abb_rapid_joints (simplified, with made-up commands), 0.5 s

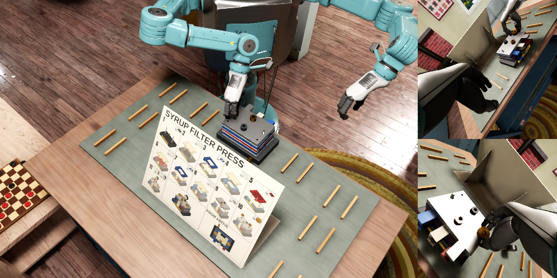R joints 120 24 -107 116 69 -95 125, 507 -113 128, 0 0 -100, 84 -54 0, 27, tips 12 27 124, 25 67 125, 7 70 126. L joints 104 42 -74 71 107 -76 -37, 620 219 210, 0 0 -100, -41 91 0, 34, tips 15 -22 124, 21 -71 125, 4 -71 125. Torso joints 202. Base. Camera 1297 -248 1012, -61 3 -79, 10 99 -3
T_ROB_R: MoveAbsJ [119.6,24.0,-107.0,116.3,68.7,-95.1,124.6], v10, fine, tool0;
T_ROB_R: g_MoveTo 26.9;
T_ROB_R: Set_thumb [12.4,26.6,124.1];
T_ROB_R: Set_index [24.9,67.5,125.2];
T_ROB_R: Set_middle [6.8,69.6,125.5];
T_ROB_L: MoveAbsJ [104.0,42.3,-74.2,71.5,107.2,-76.0,-36.6], v10, fine, tool0;
T_ROB_L: g_MoveTo 33.9;
T_ROB_L: Set_thumb [15.3,-22.3,124.2];
T_ROB_L: Set_index [21.2,-71.2,125.3];
T_ROB_L: Set_middle [4.0,-71.2,124.8];
Set_torso [202.0];
Set_base [0.0,0.0,0.0];

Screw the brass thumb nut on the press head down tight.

T_ROB_R: MoveAbsJ [119.6,24.0,-107.0,116.3,68.8,-95.1,124.6], v10, fine, tool0;
T_ROB_R: g_MoveTo 39.5;
T_ROB_R: Set_thumb [14.5,19.3,124.0];
T_ROB_R: Set_index [23.9,74.3,125.2];
T_ROB_R: Set_middle [6.7,73.8,125.5];
T_ROB_L: g_MoveTo 34.0;
T_ROB_L: Set_thumb [15.4,-22.0,124.2];
T_ROB_L: Set_index [21.2,-71.3,125.2];
T_ROB_L: Set_middle [4.1,-70.7,124.7];
